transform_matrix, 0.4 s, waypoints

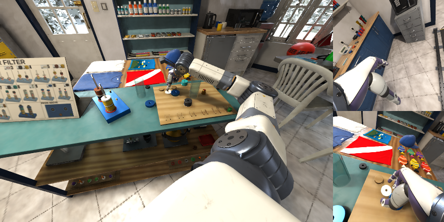R 557 -483 71, 22 23 -95, 72 -69 0, 34, tips 15 13 124, 15 80 125, 6 43 74, -10 40 66, -21 39 60. L 100 731 205, 0 0 -100, 12 -99 0, 96, tips 15 12 123, 21 -106 124, 4 -106 125, -13 -107 122, -28 -104 102. Base. Head -43 44. Camera 110 -56 446, 53 -49 -69, -68 -73 0
right matrix: 0.656 0.722 0.219 0.557 0.683 -0.692 0.234 -0.483 0.321 -0.004 -0.947 0.071; gripper: 0.034; thumb: 0.015 0.013 0.124; index: 0.015 0.080 0.125; middle: 0.006 0.043 0.074; ring: -0.010 0.040 0.066; little: -0.021 0.039 0.060
left matrix: 0.992 0.124 -0.004 0.100 0.124 -0.992 -0.001 0.731 -0.004 0.000 -1.000 0.205; gripper: 0.096; thumb: 0.015 0.012 0.123; index: 0.021 -0.106 0.124; middle: 0.004 -0.106 0.125; ring: -0.013 -0.107 0.122; little: -0.028 -0.104 0.102
base: 0.000 0.000 0.000
head: -0.750 0.768

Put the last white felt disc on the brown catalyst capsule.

right matrix: 0.659 0.716 0.228 0.565 0.676 -0.698 0.238 -0.502 0.330 -0.003 -0.944 0.026; thumb: 0.014 0.012 0.124; index: 0.015 0.081 0.125; ring: -0.010 0.041 0.066; little: -0.021 0.039 0.059
